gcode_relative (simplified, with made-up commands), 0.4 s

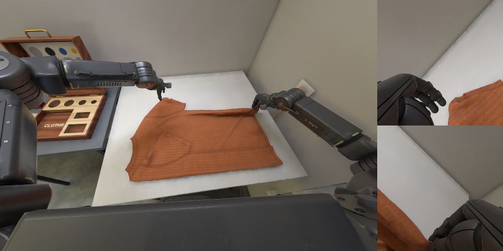R 559 -381 849, 9 1 -100, 99 8 9, 0, tips 13 35 106, 18 46 107, 3 42 106, -11 38 102, -23 39 92. L 604 105 921, 1 0 -100, -100 8 -1, 40, tips 11 -13 105, 19 -66 105, 3 -66 105, -11 -66 102, -23 -68 91. Base. Head -3 56. Camera 125 -5 1355, 55 -3 -83, -5 -100 0

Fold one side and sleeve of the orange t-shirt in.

T1 G91 G1 X0.0 Y0.0 Z0.0 A0.0 B0.0 C0.0 S0.5
T2 G91 G1 X39.1 Y1.8 Z-36.6 A0.0 B0.6 C2.7 S40.1
T2 M100 (thumb) 0.0 0.2 -0.9
T2 M100 (index) -1.2 0.1 0.0
